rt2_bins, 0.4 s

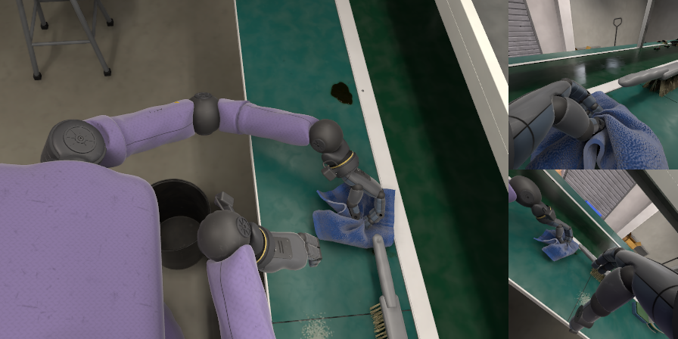R 523 -4 944, 0 0 -100, 100 0 0, 83, tips 17 -11 104, 26 92 107, 7 92 107. L 733 120 771, -11 -63 -77, -97 22 -4, 2, tips 18 -28 105, 26 -46 107, 7 -46 107. Camera 415 -280 1767, 9 48 -87, 99 -13 3

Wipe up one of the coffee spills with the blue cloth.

0 128 128 128 128 128 128 0 128 128 128 128 128 128 128 128 128 128 96 128 128 128 128 255 128 128 128 128 128 128 128 128 128
